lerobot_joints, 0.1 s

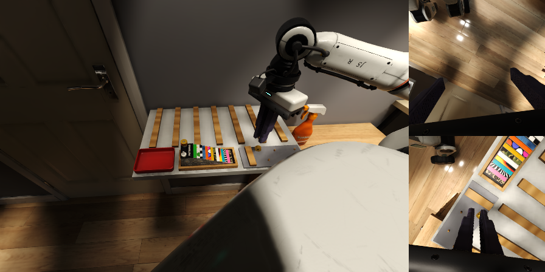R joints 111 98 -97 132 -83 102 -44, 280 -401 107, 0 0 -100, 98 -19 0, 11. L joints 136 49 -112 104 121 -98 51, 406 245 254, 0 0 -100, 0 100 0, 128. Torso joints 357. Base. Head -40 46. Camera 132 -52 457, 53 -45 -72, -65 -76 0
{"right_j1.pos": 110.8, "right_j2.pos": 97.9, "right_j3.pos": -97.0, "right_j4.pos": 131.9, "right_j5.pos": -83.0, "right_j6.pos": 102.3, "right_j7.pos": -44.3, "right_grip.pos": 9, "left_j1.pos": 136.1, "left_j2.pos": 49.3, "left_j3.pos": -111.6, "left_j4.pos": 103.7, "left_j5.pos": 121.4, "left_j6.pos": -97.7, "left_j7.pos": 50.9, "left_grip.pos": 100, "t1.pos": 357.0, "forward.pos": 0.0, "left.pos": 0.0, "turn_left.pos": 0.0, "pan.pos": -40.4, "tilt.pos": 45.9}

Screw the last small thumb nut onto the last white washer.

{"right_j1.pos": 110.8, "right_j2.pos": 98.4, "right_j3.pos": -96.9, "right_j4.pos": 131.8, "right_j5.pos": -83.0, "right_j6.pos": 102.1, "right_j7.pos": -44.7, "right_grip.pos": 11, "left_j1.pos": 136.1, "left_j2.pos": 49.3, "left_j3.pos": -111.6, "left_j4.pos": 103.6, "left_j5.pos": 121.4, "left_j6.pos": -97.7, "left_j7.pos": 50.8, "left_grip.pos": 100, "t1.pos": 357.0, "forward.pos": 0.0, "left.pos": 0.0, "turn_left.pos": 0.0, "pan.pos": -40.4, "tilt.pos": 45.9}
